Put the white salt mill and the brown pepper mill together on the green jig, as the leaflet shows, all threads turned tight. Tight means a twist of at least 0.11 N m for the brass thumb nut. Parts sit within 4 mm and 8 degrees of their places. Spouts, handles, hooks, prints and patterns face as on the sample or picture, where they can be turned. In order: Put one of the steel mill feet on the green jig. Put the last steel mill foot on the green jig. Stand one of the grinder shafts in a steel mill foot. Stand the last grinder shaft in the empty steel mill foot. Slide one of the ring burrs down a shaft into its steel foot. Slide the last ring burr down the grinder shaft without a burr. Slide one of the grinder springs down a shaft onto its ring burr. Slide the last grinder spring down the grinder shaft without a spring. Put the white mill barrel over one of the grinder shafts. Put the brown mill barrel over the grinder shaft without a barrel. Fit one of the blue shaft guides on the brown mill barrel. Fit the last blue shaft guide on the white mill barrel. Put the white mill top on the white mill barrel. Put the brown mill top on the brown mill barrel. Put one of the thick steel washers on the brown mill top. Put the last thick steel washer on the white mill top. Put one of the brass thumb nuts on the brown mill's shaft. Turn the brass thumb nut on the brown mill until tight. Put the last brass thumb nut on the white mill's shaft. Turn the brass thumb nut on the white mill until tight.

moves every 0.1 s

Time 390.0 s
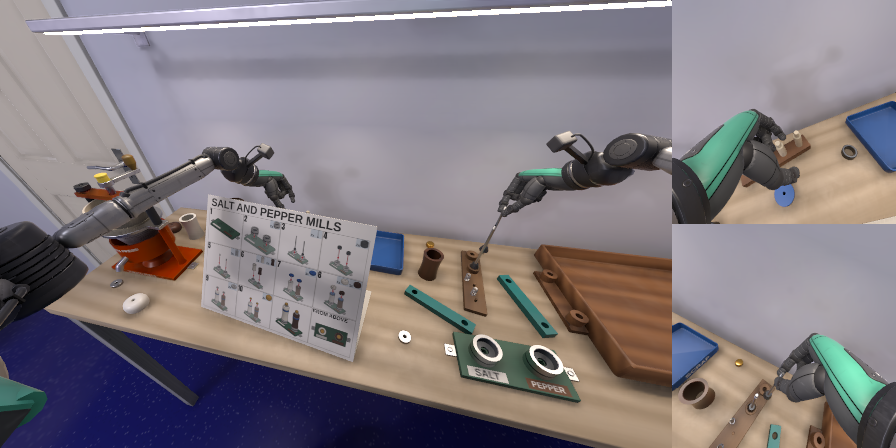C537 R601573359467594505513500599000t515538624i516553625m507545563r490543556l478542550e617527248 L465585387538592492478500402031t515485625i515422625m506456574r490460566l479461560e401548292

R506494469
R504497467500499501500
R503499465
R501500465
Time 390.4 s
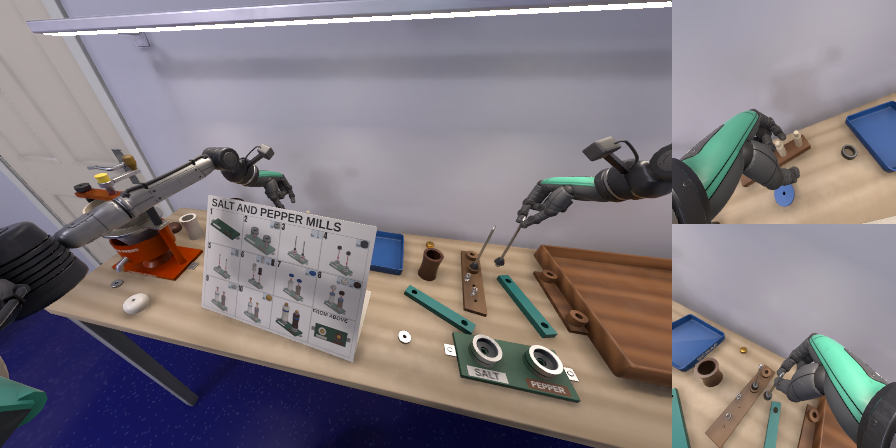C537 R603572348466594505513499599000t515538624i516553625m507545563r490543556l478542550e623527235 L465585387538592492478500402031t515485625i515422626m506456574r490460566l479461560e401548292

R499500465499499500500t503511497
R498500465
R498500465500498500500
R498500465
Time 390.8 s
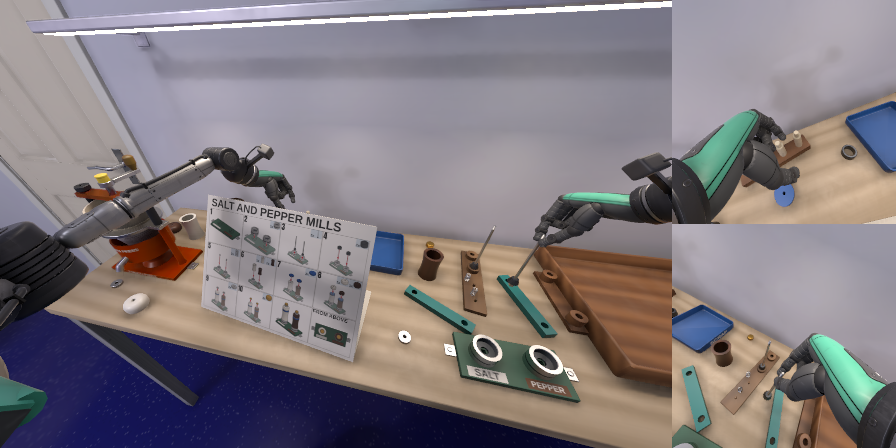C537 R602572332466594504512500599000t515538624i516554625m507545563r490543556l478542550e626529220 L465585387538592492478500402031t515485625i515422625m506456574r490460566l479461560e401548292

R498500466
R496499466499499501500
R495499465499498501500
R495499465499497501500
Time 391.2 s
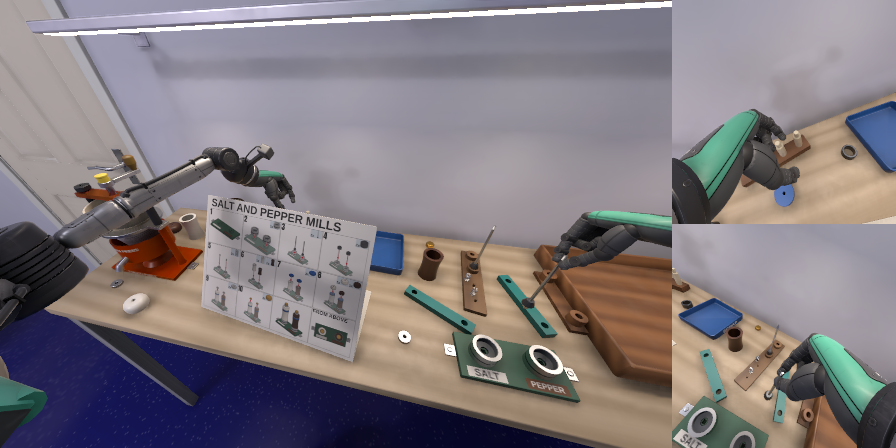C537 R601572318466594504510499599000t516538624i516554625m507545563r490543556l478542550e627533206 L465585387538592492478500402031t515485625i515422625m506456574r490460566l479461560e401548292

R494499466500497500500
R494499468500497500500
R494500471499497500500e493510474
R494501475499498501500e493513478
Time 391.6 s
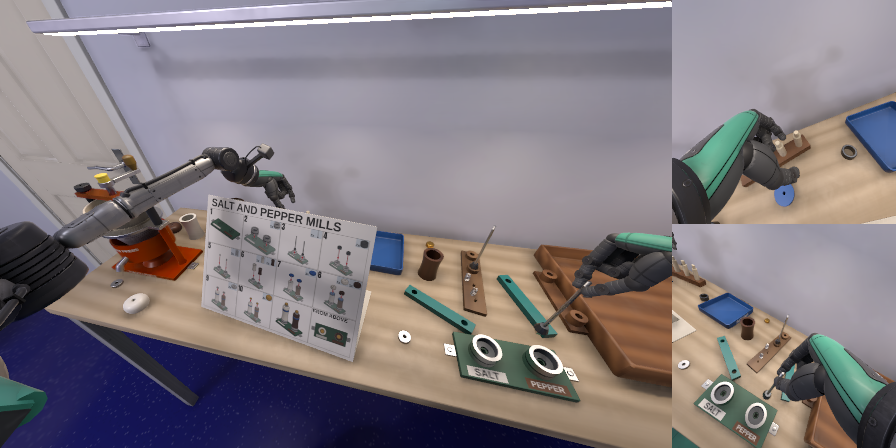C537 R599572302466594503506499600000t516538624i516554625m507545563r490543556l478542550e625537193 L465585387538592492478500402031t515485625i515422626m506456574r490460566l479461560e401548292

R495504480499498501500e495509482
R497505485
R498506489
R499505494
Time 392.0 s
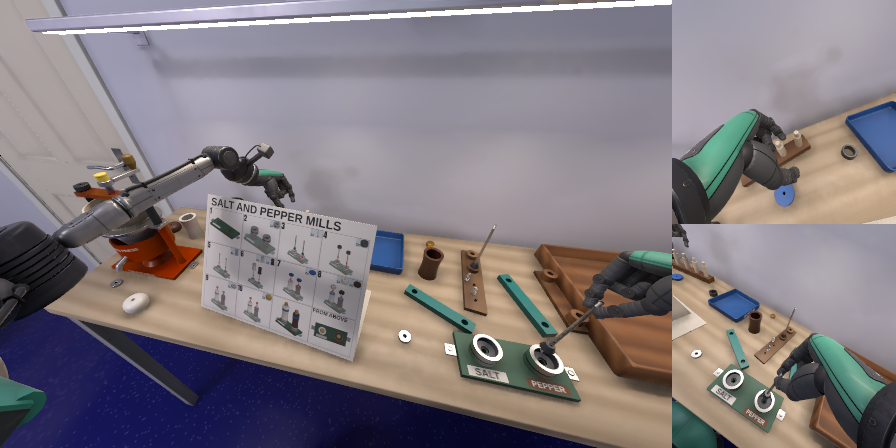C537 R597574295466594501504500600000t516538624i516554625m507545563r490543556l478542550e623539186 L464585387538592492478500402031t515485625i515422626m506456574r490460566l479461560e401548292

R500505498
R500503500
R500501500
hold
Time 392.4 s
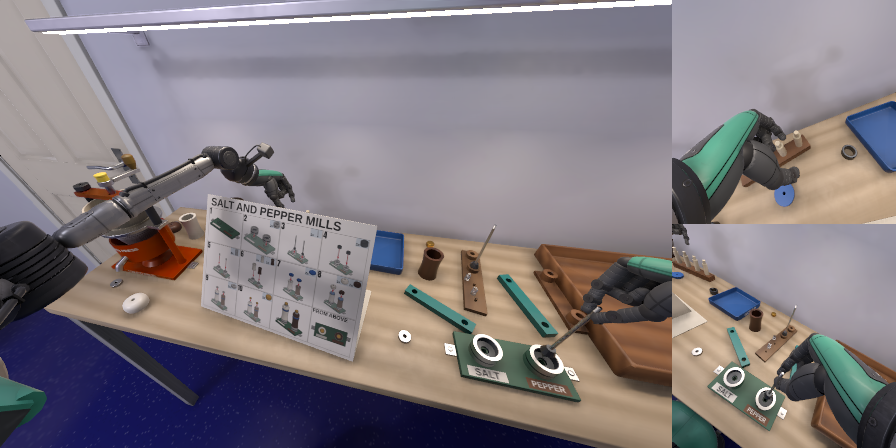C537 R597576294465594501504500600000t516538624i516554625m507545563r490543556l478542550e622539186 L464585387538592492478500402031t515485625i515422626m506456574r490460566l479461560e401548292

hold
hold
hold
R499500499
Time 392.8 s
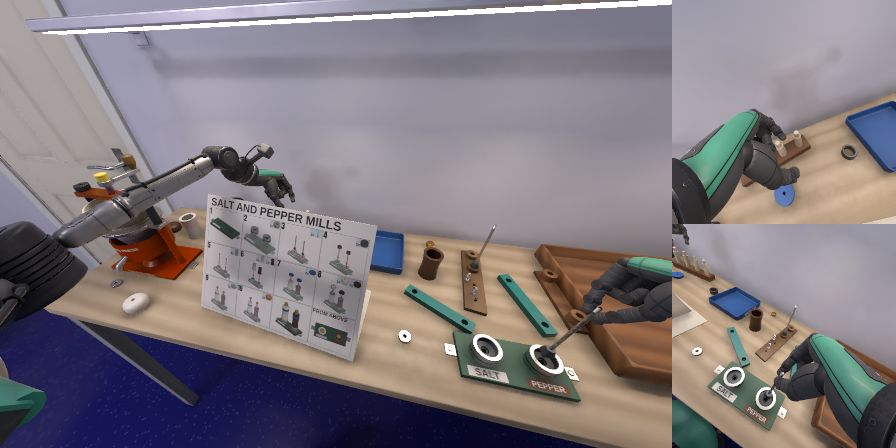C537 R597576294465594501504500600000t516538624i516554625m507545563r490543556l478542550e622539186 L464585387538592492478500402031t515485625i515422625m506456574r490460566l479461560e401548292

R499501498
hold
R499500498
R499501497
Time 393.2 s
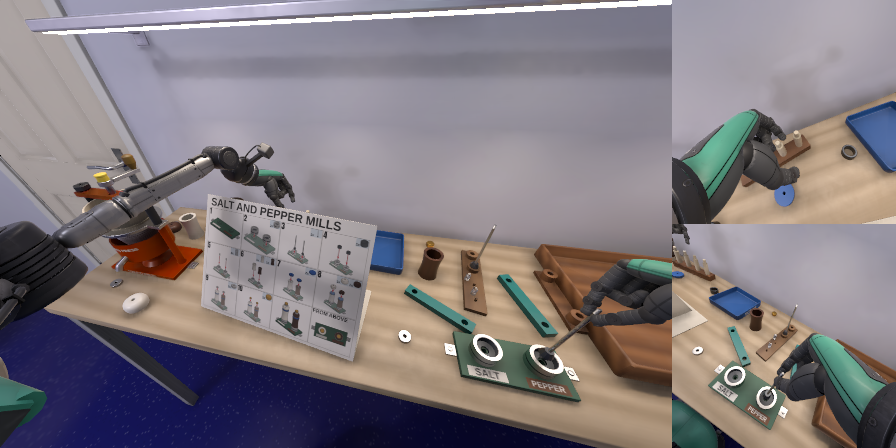C537 R597577294465594501504500600000t516538624i516554625m507545563r490543556l478542550e622540185 L464585387538592492478500402031t515485625i515422626m506456574r490460566l479461560e401548292

R499501497
R499501498
R500501499
R500502499
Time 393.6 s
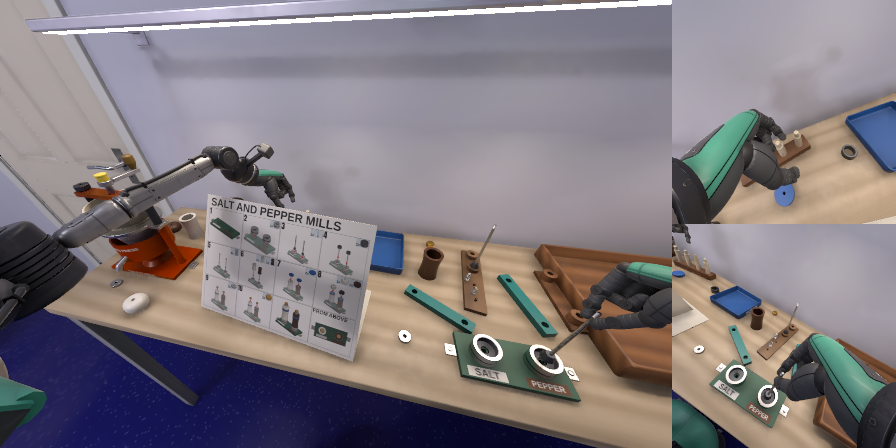C537 R596577293465594501504500600000t516538624i516554625m507545563r490543556l478542550e622540184 L464585387538592492478500402031t515485625i515422626m506456574r490460566l479461560e401548292

R500503500
R500504500
R500504500
R500503500
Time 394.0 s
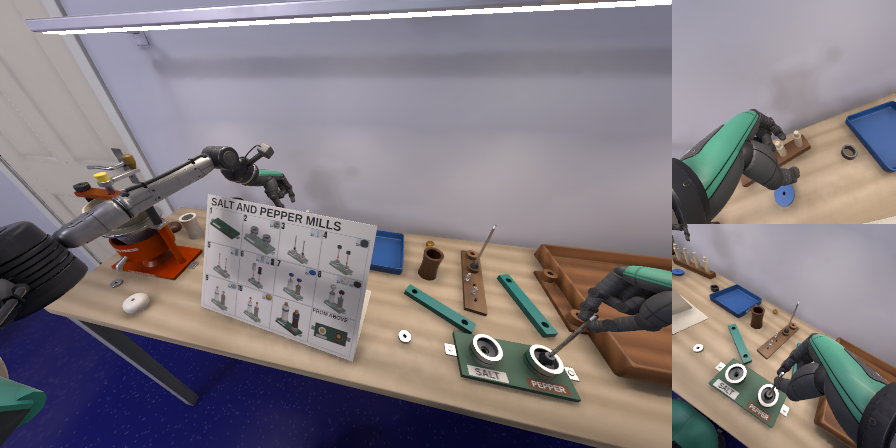C537 R596579293465594501504500600000t516538624i516554625m507545563r490543556l478542550e622540184 L464585387538592492478500402031t515485625i515422625m506456574r490460566l479461560e401548292

R500503500
R500503499
R500503499t501511496i502491497
R500503500
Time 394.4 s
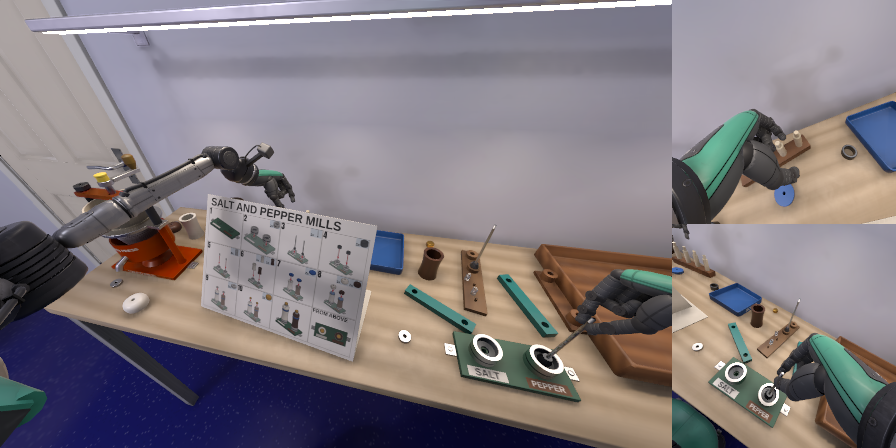C537 R596581293465594501504500600000t515538624i516554625m507545563r490543556l478542550e622540184 L464585387538592492478500402031t515485625i515422625m506456574r490460566l479461560e401548292

R500503500
R500503500
R500502500
R500499500
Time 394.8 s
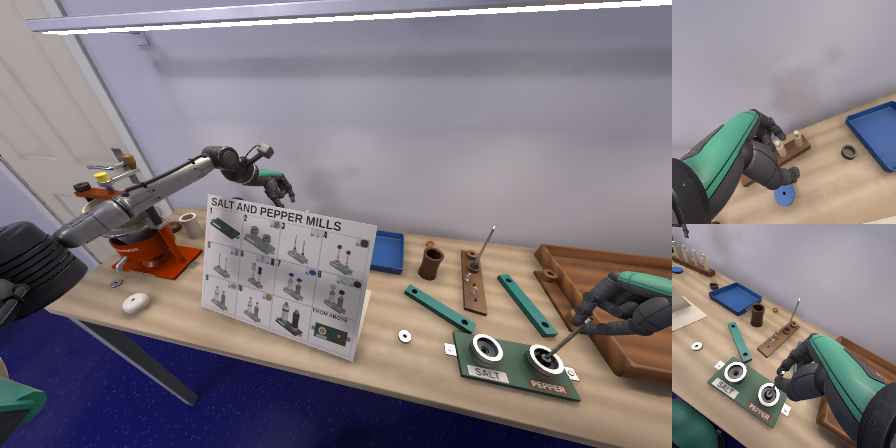C537 R597582293465594501504500600000t515539624i517555626m507545563r490543556l478542550e622540184 L465585387538592492478500402031t515485625i515422626m506456574r490460566l479461560e401548292

hold
R500499500t502509497i501489496
hold
hold
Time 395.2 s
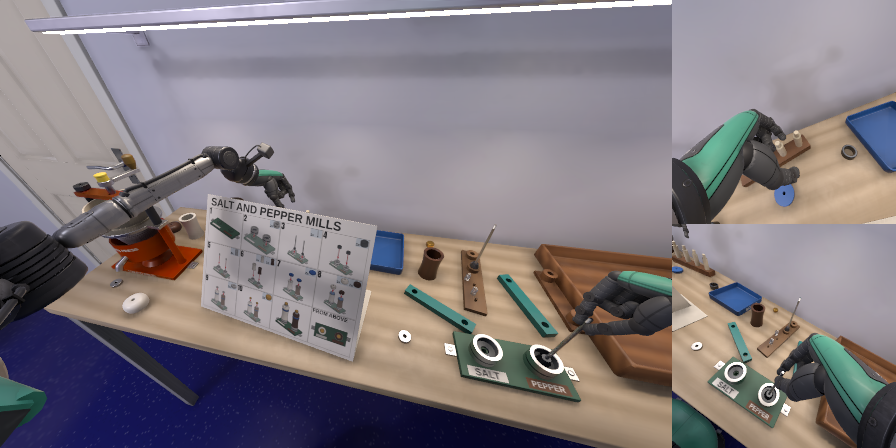C537 R596582293465594501504500600000t515539624i517554626m507545563r490543556l478542550e622540184 L464585387538592492478500402031t515485625i515422625m506456574r490460566l479461560e401548292

hold
Rt501506498i501493498
Rt500501500i500498500
Rt500499500i500501500
Rt500499500i500501500
Rt500499499i500502499
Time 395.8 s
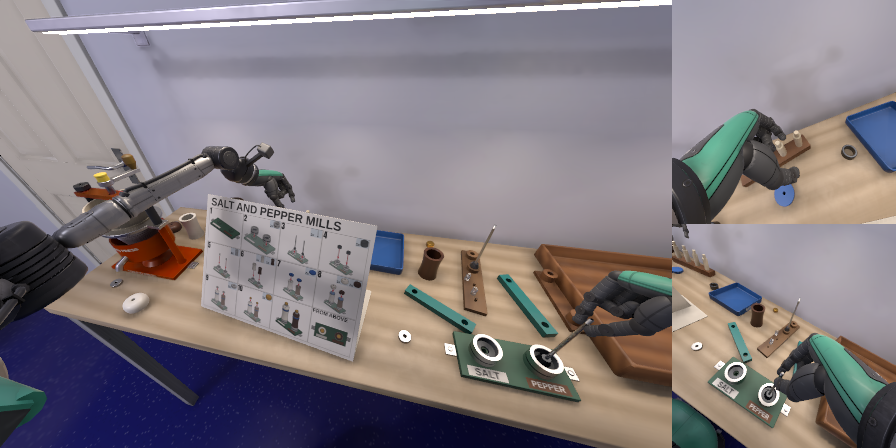C537 R597582293465594501504500600000t515537624i516555626m507545563r490543556l478542550e622540184 L464585387538592492478500402031t515485625i515422626m506456574r490460566l479461560e401548292

Rt501498500i500503500
Rt500495500i499506500m500500502r500499502l500499501
Ri499505500m500499505r500497504l501498505
Rm500499503r500499505l500499504
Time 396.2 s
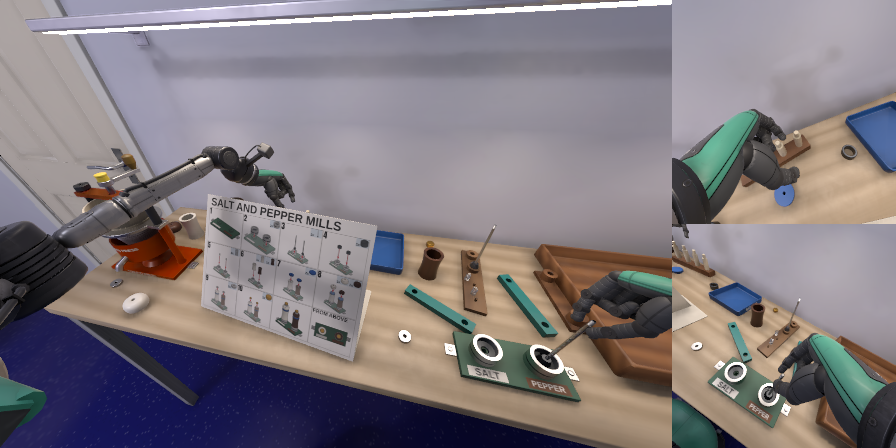C537 R597582293465594501504500600005t515532624i516560626m507544565r490542558l478541552e622540184 L464585387538592492478500402031t515485625i515422625m506456574r490460566l479461560e401548292

Rt500499500m500499506r500499503l501498504
R500497500m500500505r500500502l500499504
R500485500m500500505r500500502l501499504
R500476505501502500500r500500502
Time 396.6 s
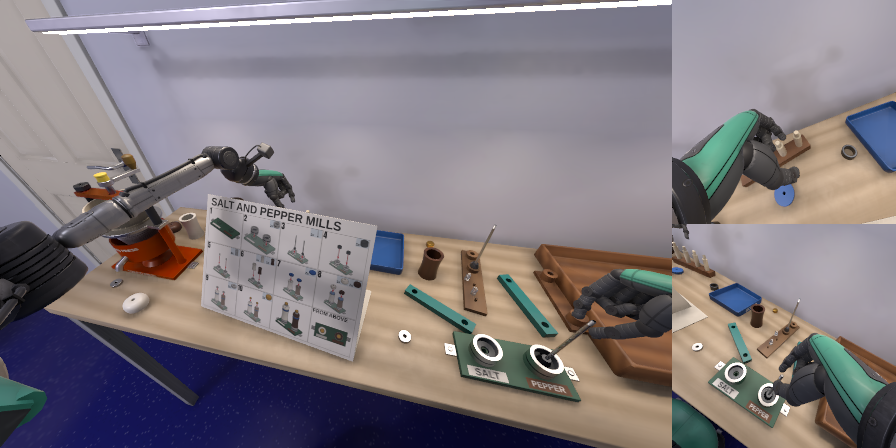C537 R597581293465594501504500600006t515531624i516562625m507544571r490541561l478539557e622539184 L464585387538592492478500402031t515485625i515422625m506456574r490460566l479461560e401548292

R500480521501507500500m499500502r500500502
R500488536500511500500t500499500i499502500r500500502l500500501
R500494546500514500500r500500502
R501498549500515499500m500500501
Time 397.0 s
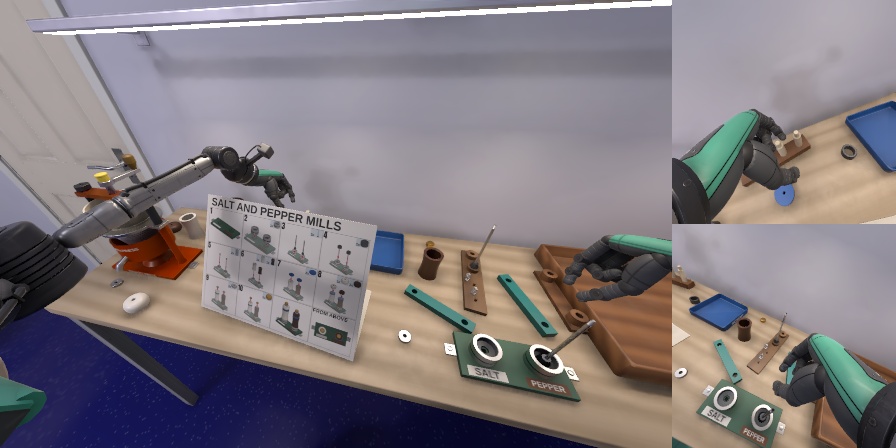C537 R597573306466594506518500598008t515531624i515563625m506544574r490541564l479539559e626536196 L465585387538592492478500402031t515485625i515422626m506456574r490460566l479461560e401548292

R501499550500516499500r500499501
R500499550501516499500r500499501
R500499549501516499500e500488548
R500499549501516499500e495488549
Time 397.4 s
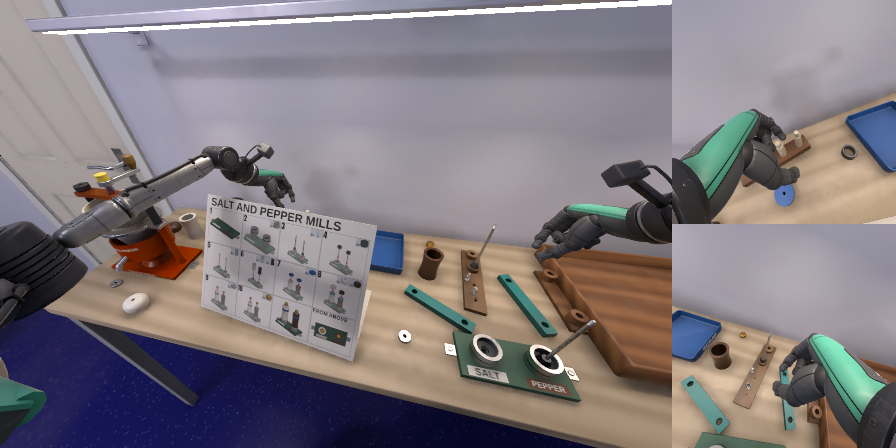C537 R597573328468594513540501592008t515531624i515563626m506544574r490540566l479539559e627531217 L464585387538592492478500402031t515485625i515422625m506456574r490460566l479461560e401548292

R501499549501516499500e492488548
R501500546501515499500e489491545
R501499537501512499500e489494536
R500499525501508500500e491495525
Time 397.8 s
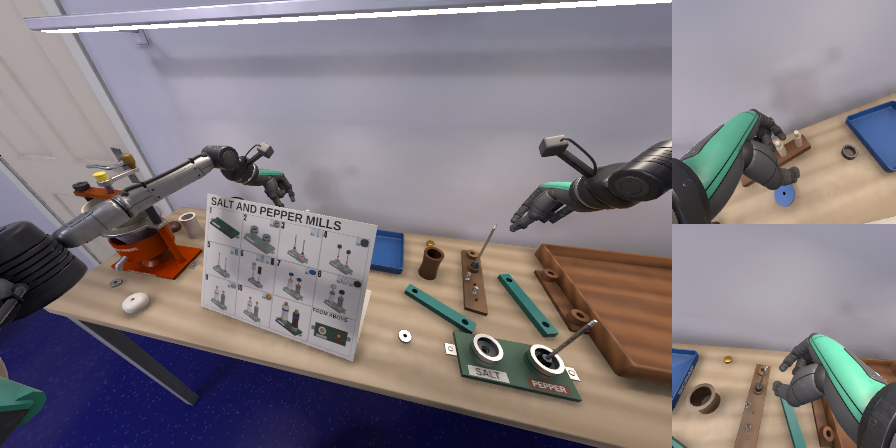C537 R597572347472594520558500582008t515531624i515563626m506544574r490540566l479539559e623526235 L464585387538592492478500402031t515485625i515422626m506456574r490460566l479461560e401548291

R501499511501504500500e496497510
R501500502
hold
hold
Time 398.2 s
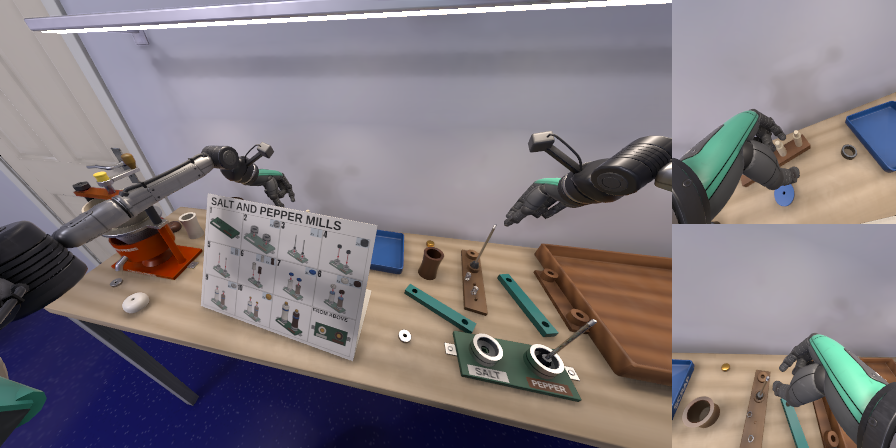C537 R597572350473594521561500580008t515531624i515563626m506544574r490540566l479539559e622526238 L464585387538592492478500402031t515485625i515422625m506456574r490460566l479461560e401548292

hold
R495506504
R491512507
R491515506499501500500
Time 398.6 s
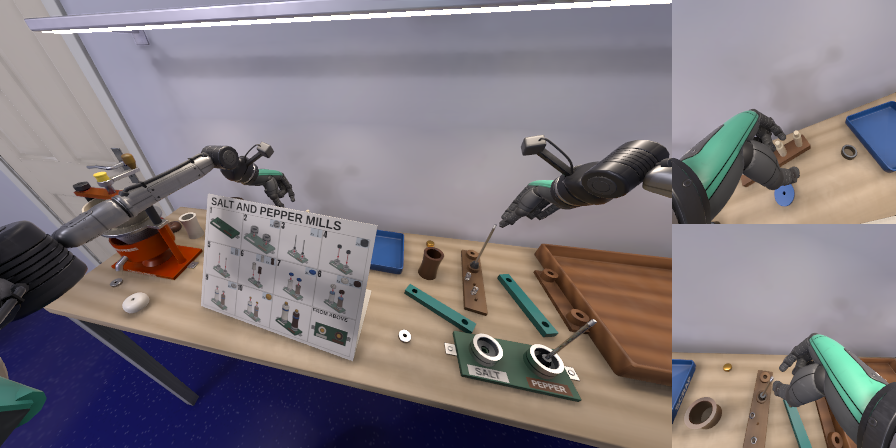C537 R595575351473594521561500580008t515531624i515563626m506544574r490540566l479539559e621526240 L464585387538592492478500402031t515485625i515422626m506456574r490460566l479461560e401548292

R494515504
R497514502500500500500
R499512500
R500507499
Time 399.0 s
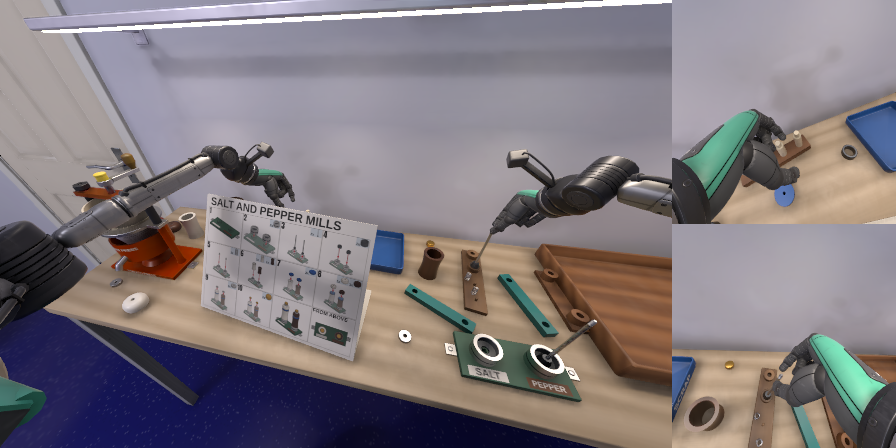C537 R594581352473594521561500579008t515531624i515563626m506544574r490540566l479539559e620528242 L464585387538592492478500402031t515485625i515422626m506456574r490460566l479461560e401548292

hold
hold
R499500500t500502500i500497500
Rt500504500i500495500
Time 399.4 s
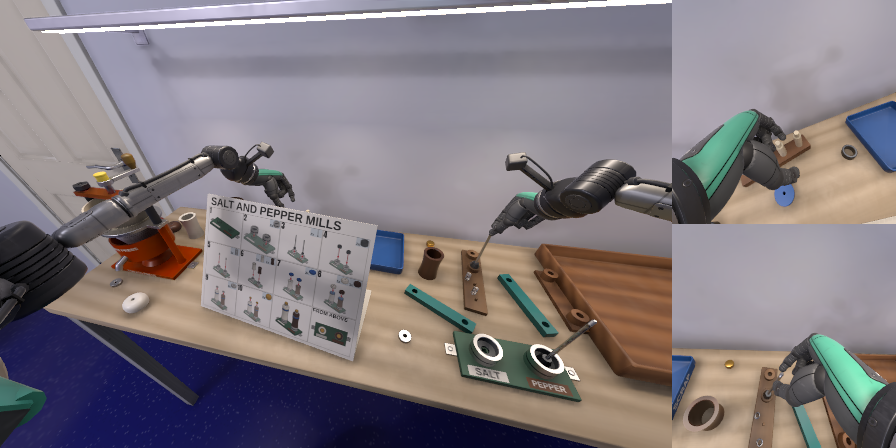C537 R594582352473594521561500579007t515531624i515562626m506544574r490540566l479539559e620528242 L464585387538592492478500402031t515485625i515422626m506456574r490460566l479461560e401548292

Ri501494500
Rt500504500i501494500
Rt500503500i501494500
Rt500503500i500494500
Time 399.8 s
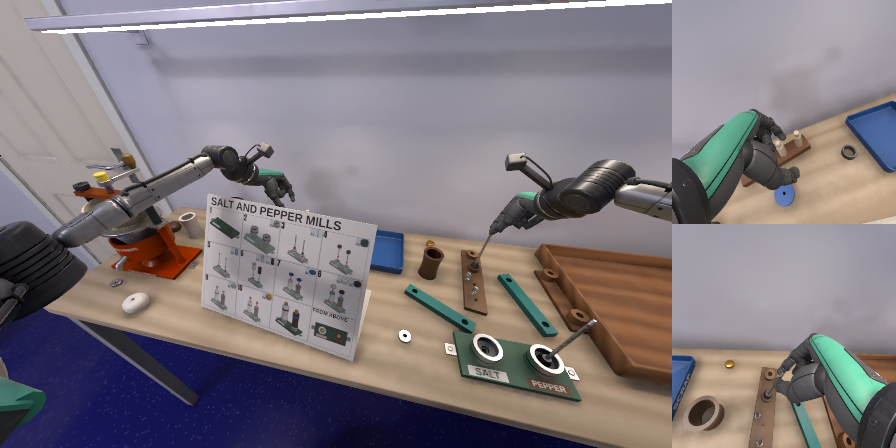C537 R593582352473594521561500579000t515536624i516555626m506544574r490540566l479539559e620528242 L464585387538592492478500402031t515485625i515422625m506456574r490460566l479461560e401548292

Rt500504500i500495499
Rt500501500i500497499
Rt501505498i501493497m500500499r500500499l500500499
Rt501510496i502490496m500500497r500500497l501500497
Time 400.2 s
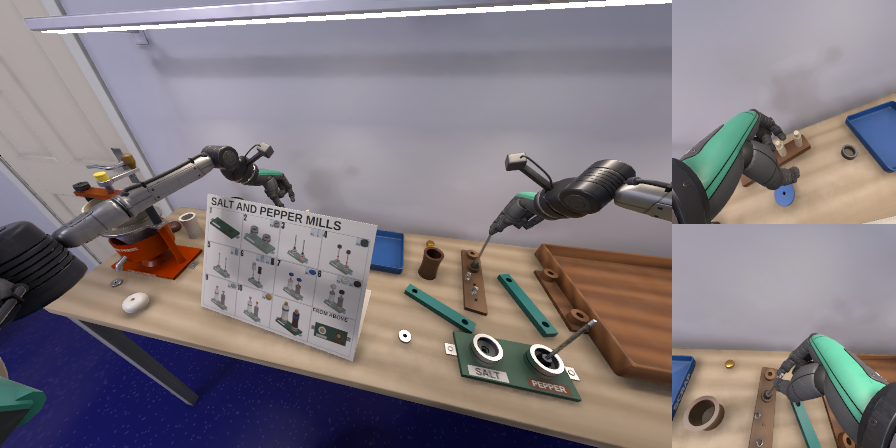C537 R593582352473594521561500579000t515536624i516553626m506544574r490540566l478539559e620528242 L464585387538592492478500402031t515485625i515422625m506456574r490460566l479461560e401548292

Rt501512496i502489496
Rm500500497r500500497l501501497
Rm500500497r500500497l501501497
Rt502510497i502489496m500500497
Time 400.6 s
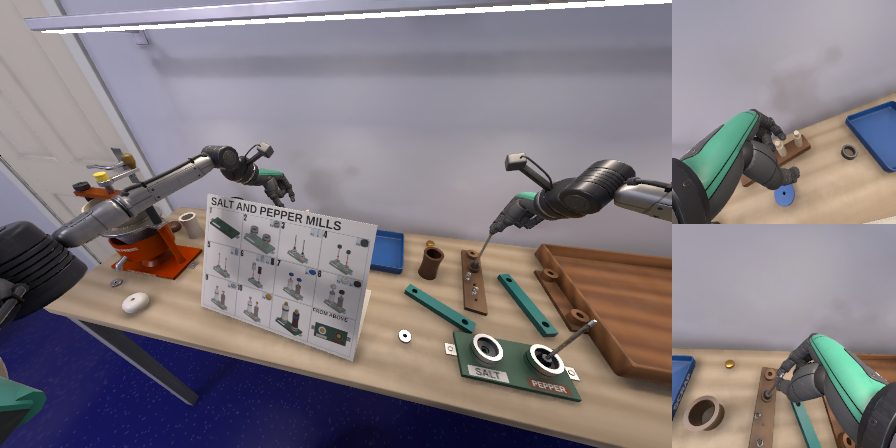C537 R593582352473594521561500579000t514537624i517553626m506544570r490540561l479540555e620528242 L464585387538592492478500402031t515485625i515422626m506456574r490460566l479461560e401548292

Rm500500497r500500497l500500498
R500499500
R500496500m500500497r500501497l500500498
R500492499
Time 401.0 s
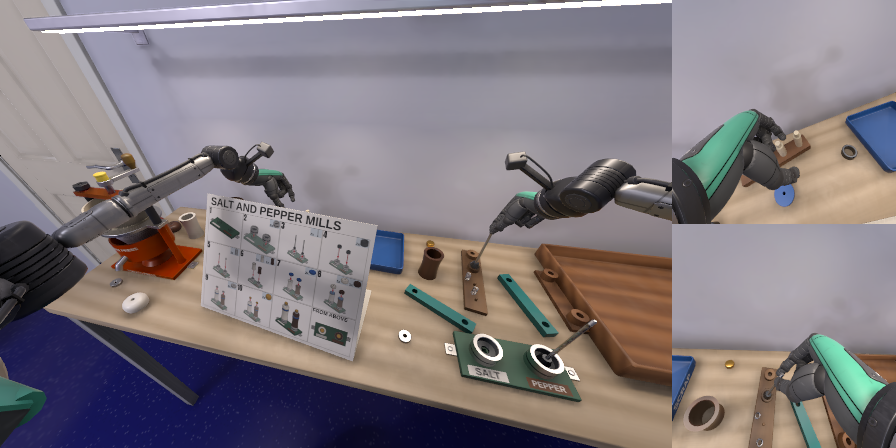C537 R593581352473594521561500579000t515537624i517553626m506544566r491540558l479540553e620528242 L464585387538592492478500402031t515485625i515422625m506456574r490460566l479461560e401548292

R500487498500499500500m500500497l500501498
R499484496500498500500m500500497r499501499
R497483493500496500500
R495484489500493500500m500501498r499501499l500501499
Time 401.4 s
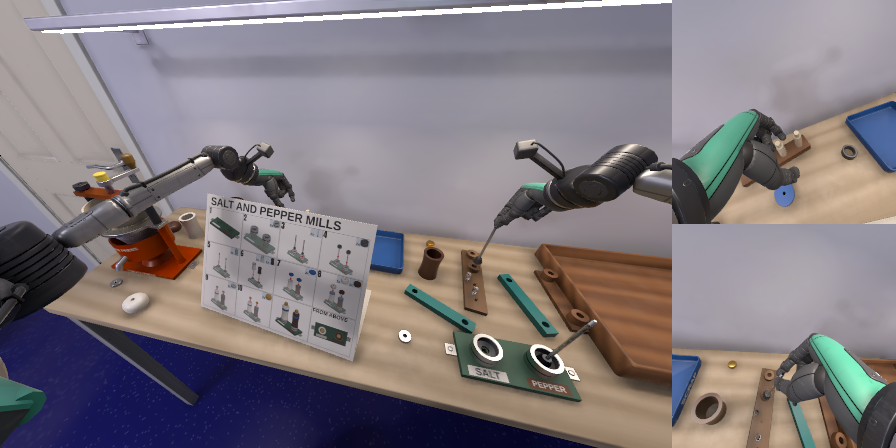C537 R593575350472594520557500582000t515537624i517553626m506544563r490541557l478541551e621527240 L464585387538592492478500402031t515485625i515422625m506456574r490460566l479461560e401548292

R493487483500490500500
R491491478500487500500
R490495474500484500500t503511497r500502499
R488498472500481501500
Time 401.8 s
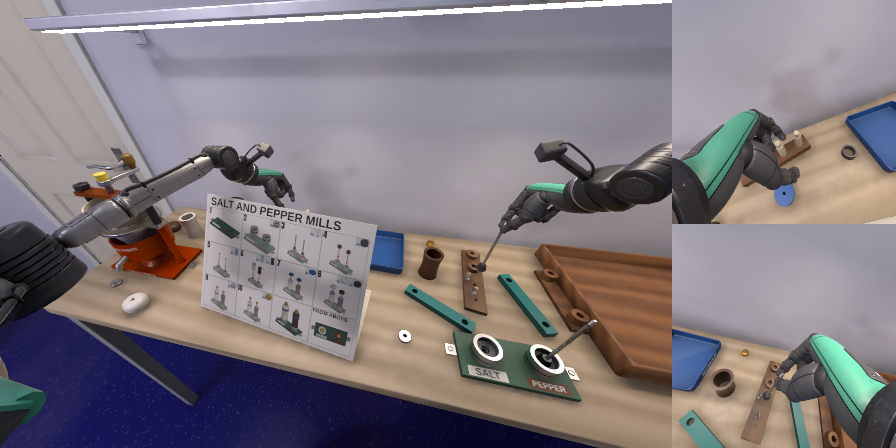C537 R589572340469594514539499592000t515537624i517553626m506545562r490543556l478542551e624527232 L464585387538592492478500402031t515485625i515422625m506456574r490460566l479461560e401548292

R487500470499480501500e507502475
R487500469499481500500e505501477
R487499469499481500500
R487499470499480501500
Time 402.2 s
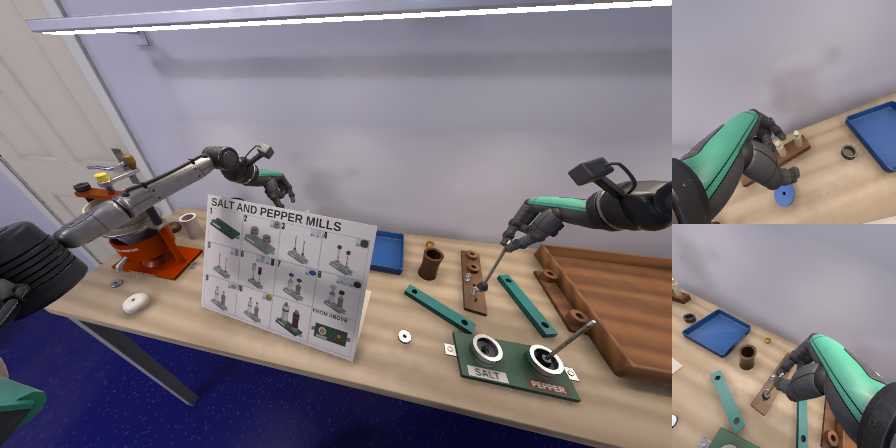C537 R583572327467594504512500599000t515537624i517553626m506545562r490543555l478542550e626529222 L465585387538592492478500402031t515485625i515422625m506456574r490460566l479461560e401548292

R487500470500480501500
R487500469500480500500
R486500470499481500500
R486499471499481501500
